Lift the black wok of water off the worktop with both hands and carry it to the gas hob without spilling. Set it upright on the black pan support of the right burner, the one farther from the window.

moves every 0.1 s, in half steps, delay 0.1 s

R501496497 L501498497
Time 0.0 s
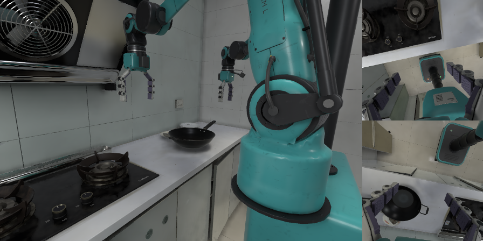C512 R562527512500600500441500419116e595424420 L460519424500600500559500581116e531426351

R501502497 L501502497
R501516497e498518504 L501516497e497520502
R501534497e498536504 L501536497e497538502
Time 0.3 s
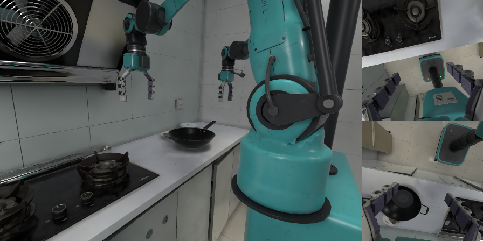C512 R562527512500600500441500419116e595424420 L460519424500600500559500581116e531426351

R501552497e499552506 L501554497e496552505
R501560497e497558507 L501560497e496558505
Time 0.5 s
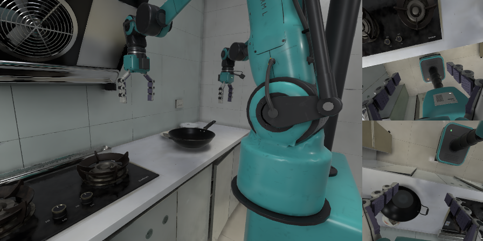C512 R562529512500600500441500419116e595426420 L460521424500600500559500581116e531428351

R501560497e499558506 L501560497e497558502
R501552497e499558503 L501552497e498558501
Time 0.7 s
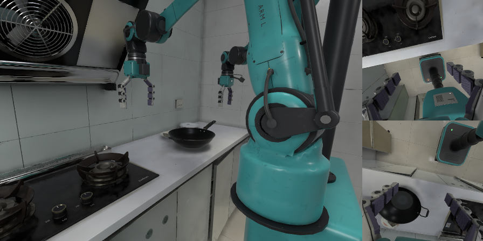C512 R562535512500600500441500419116e595432421 L460528424500600500559500581116e530434351

R501538497e501552497 L501538497e502554499
hold
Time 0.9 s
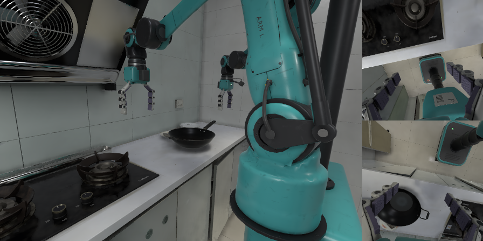C512 R562540512500600500441500419116e595437420 L460532424500600500559500581116e530439351

hold
hold
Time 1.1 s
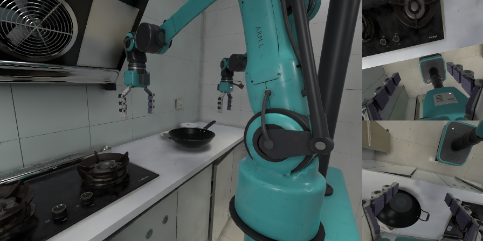C512 R562541512500600500441500419116e595439420 L460534424500600500559500581116e531441351

hold
R502504515503494498460 L506504510503500501460
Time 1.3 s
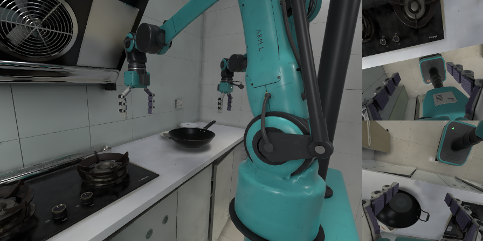C512 R562541512500600500441500419116e595439420 L460534424500600500559500581116e531441351

R504510536508488497460 L510508527503500501460
R504520571515478493460 L521516555506500501460
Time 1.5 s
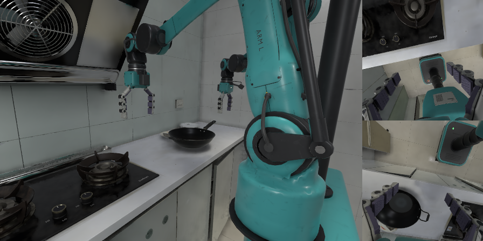C512 R562542513501600501442501419113e594439421 L460534425500600500559500581116e531441351

R506530600520470490465 L527522580508498502500
R506536622523462488500 L533528597511498502460
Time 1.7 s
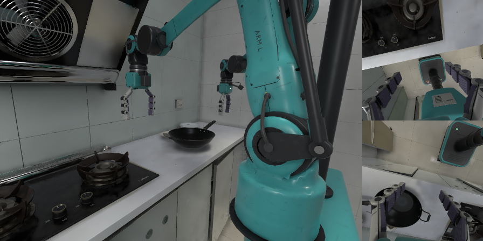C512 R562544518502600504447505415069e593440426 L461535429500600502559499581091e530442354

R506540629525458487500 L536530605513498501464
R506540629526458488500 L537532604513498501500
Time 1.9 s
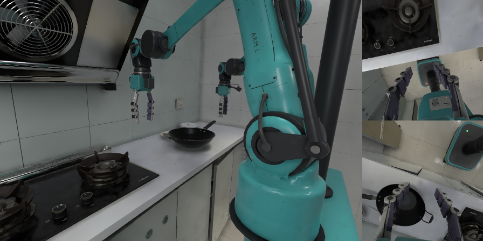C512 R563547528504599510456511411070e591442432 L464538437499600504559497581060e529443357

R507538628528458487500 L536532605514498500500
R508538625528458487500 L536534605514500500500
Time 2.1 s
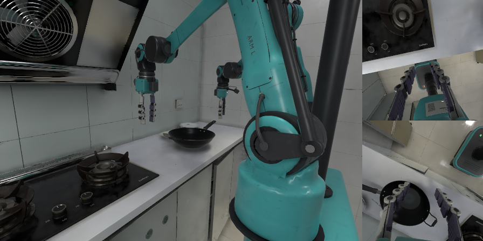C512 R563550538506598517467518407070e589445438 L467541446498600507558495581042e527444361

R507538623528458487500 L536534605515500502500
R506538622528456487500 L536536605515498502500
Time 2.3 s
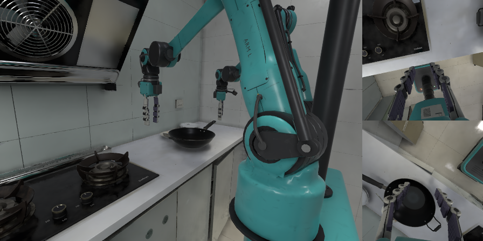C512 R564554548507597525478525406070e588447444 L469544454498599511558492581042e526446365

R504538618528456487500 L536534605515498502500
R503536617529456486500 L536536605515498502500
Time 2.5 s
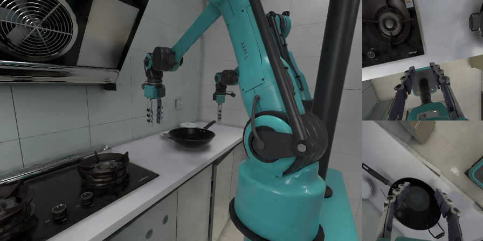C512 R564557558507595532490532406070e587450450 L472547462497599515558490581042e526448369

R503536614529458486500 L534536606515498502500
R502536612529458486500 L534538606515498502500
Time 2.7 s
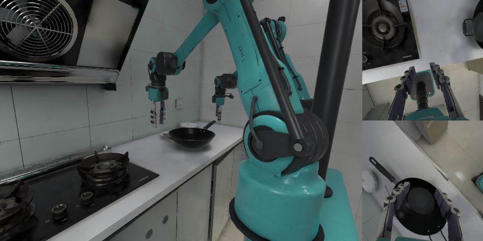C512 R564560567506592539502539408070e586454455 L475550471497598518557487581042e525450374

R503536609528458487500 L534538606515498502500
R501534606528456487500 L533540605515498502500
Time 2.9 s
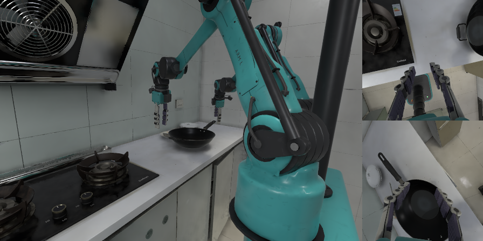C512 R564563576504588546514545412070e585458460 L477553479496598522557484581042e525453379

R500534604528456487500 L533540605515498502500
R500534602528456487500 L532542603515500502500
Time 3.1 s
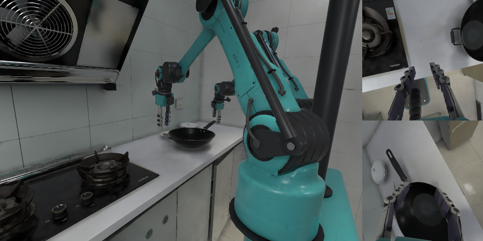C512 R564566585502585552525550417070e585462465 L480556488495597525557482580042e524457384

R498534598528458487500 L532544603518500503500
R500534597528458487500 L529544602518498503500
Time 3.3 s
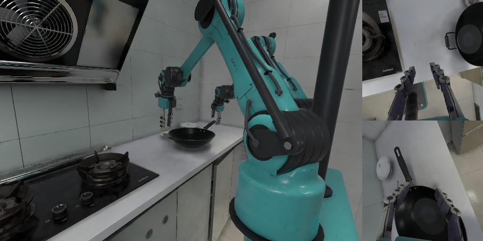C512 R564570593498581558537555425070e586467469 L482560496495596529557479580042e524460388

R499532593528458487500 L529546602518498503500
R498532591528456487500 L529546602518498503500
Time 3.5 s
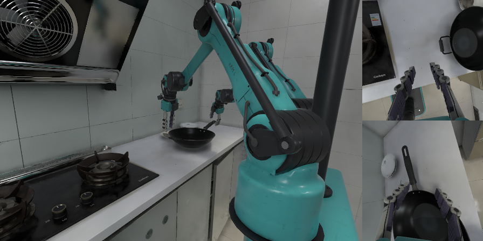C512 R564573600494577563546558433070e586472474 L484563504494594533556476579042e524465393

R498532587528458487500 L528548601518498503500
R498528579524462490500 L524544591518498503500
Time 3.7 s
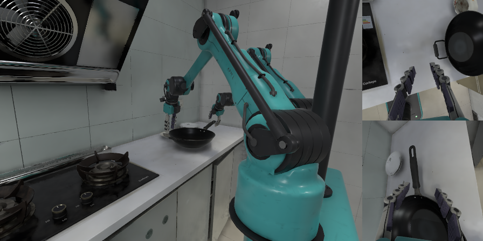C512 R564576608489573567556561443070e587477478 L487567513493592538556473578042e524469398

R497524566522466491500 L521540579515498502500
R499516548517474494500 L515530557513498501500
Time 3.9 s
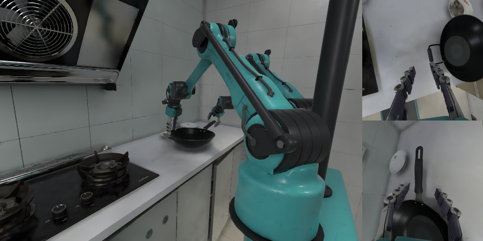C512 R563578614484569570563562453070e588482482 L489571520492591542556469577042e525474402

R499510532513482494500 L512520537510500501500
R499502517508490497500 L507508519
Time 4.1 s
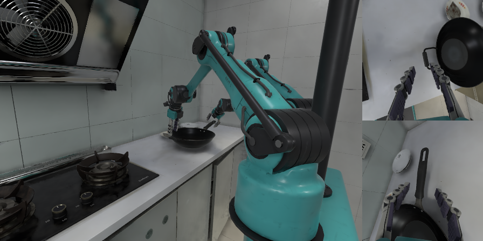C512 R563580618480566572567563461070e589486483 L490574525492589544555467577042e525477404

hold
L501498502
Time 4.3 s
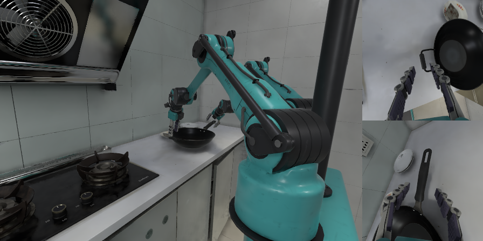C512 R563581619479565573569563464070e589487484 L490575526492589546556466576042e525477404

hold
hold
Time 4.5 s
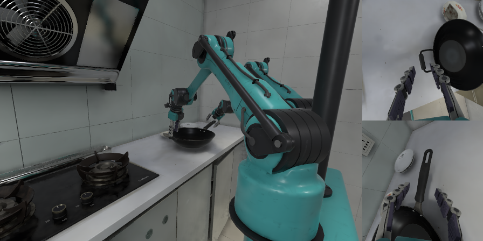C512 R563581620479565573569563465070e589487484 L490575527492588546556466576042e525478404

hold
hold
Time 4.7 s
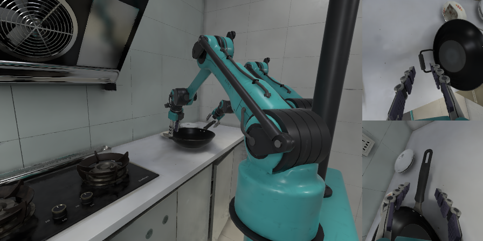C512 R563581620478565573569563464070e589487484 L490575527492588546556466576042e525478404

hold
R502494496 L500494496
R501492494 L500492493
R501490494
hold
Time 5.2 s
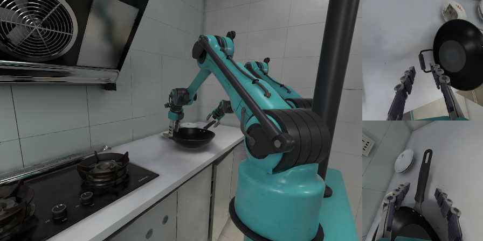C512 R563580620478565573569563464070e589487484 L490575527492588546556466576042e525477404

hold
hold
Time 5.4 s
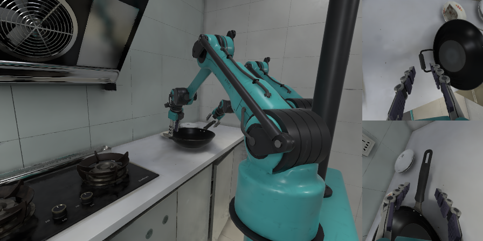C512 R563580620478565573569563465070e589487484 L490575526492588546556466576042e525477404

R499498498 L499498498
R495504508 L498508504
R490514518 L495522510
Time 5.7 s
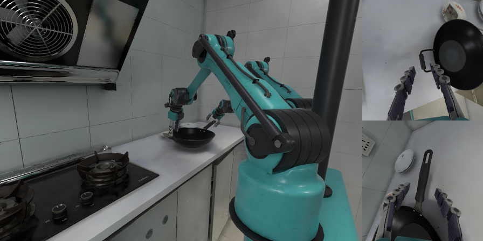C512 R563580620478565573569563464070e589487484 L490575526492588546556466576042e525478404

R484528534 L494542520
R481538545 L492556529
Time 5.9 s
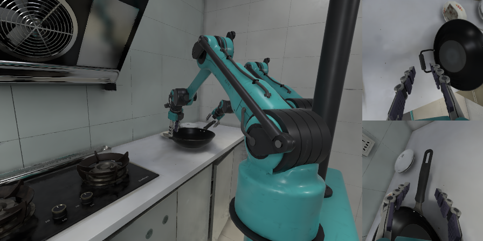C512 R562582621478565573569563464070e589490486 L490577527492588546556466576042e524480406

R480540548 L492560529
R484536543 L494554525
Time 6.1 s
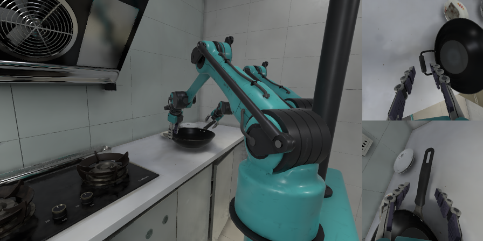C512 R561585625479565573569563464070e588496488 L489582530492588546556466576042e523485408

R489526531 L496538517
R491516520 L498524511
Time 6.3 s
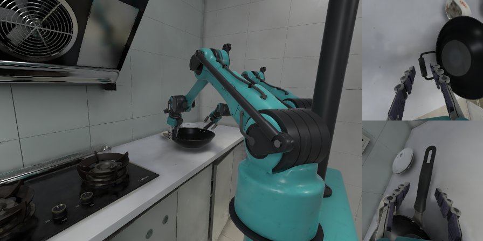C512 R560588629479565573569563464070e587501489 L489586532492588546556466576042e523489410

R495506510 L499512506
hold
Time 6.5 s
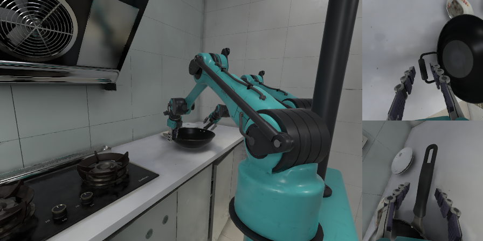C512 R559590631479565573569563464070e587504490 L488588533492588546556466576042e523491411

hold
hold
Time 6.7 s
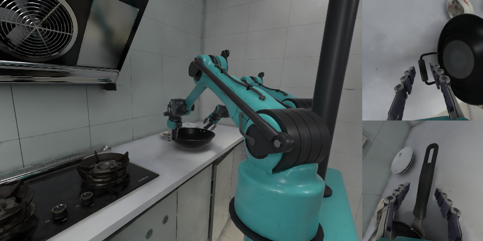C512 R559590631479565573569563464070e587504490 L488589534492588546556466576042e523491411

hold
R501494497500500500460 L501496497500500500460
R501494497500500500460 L501496497500500500460
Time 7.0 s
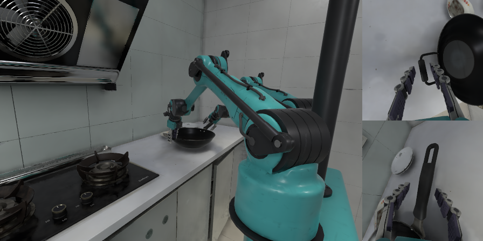C512 R559590631478565573569563464070e587504490 L488589534492588546556466576042e523491411

R501496497500500500460 L501496497500500500460
L501496497500500500466
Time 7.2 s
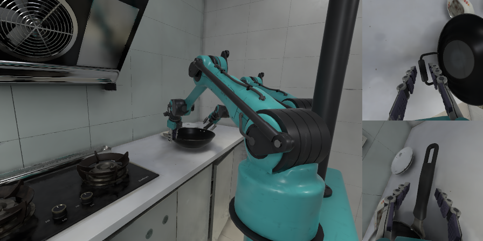C512 R559590631479565573569563464055e587504490 L488589534492588546556466576018e523491411

R501496497500500500460
R501494497500500500470
